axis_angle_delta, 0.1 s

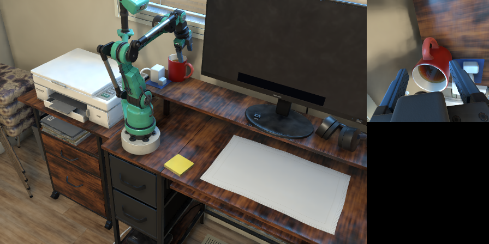R 216 200 255, 24 25 -94, -66 -66 -34, 61. Camera -144 -1043 860, 23 78 -59, 97 -25 4

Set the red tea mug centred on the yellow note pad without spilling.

position: 0.0 0.1 -0.1; rotation: -0.33 0.21 0.92 0.2
